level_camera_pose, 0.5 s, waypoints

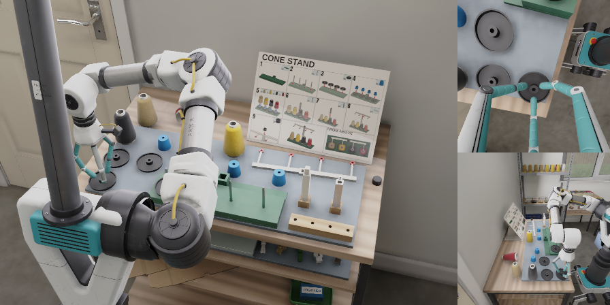R -411 1064 1080, 0 100 0, -57 1 -82, 31, tips 0 -23 199, 19 11 200, -19 11 200. Base. Camera 1103, -3 68 74, 100 4 0
R397766520500600500443501418031t500500500i500500500m500500500 B500500500

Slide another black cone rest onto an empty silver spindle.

R397769520500600500443501418002t500508500i491495500m509495500
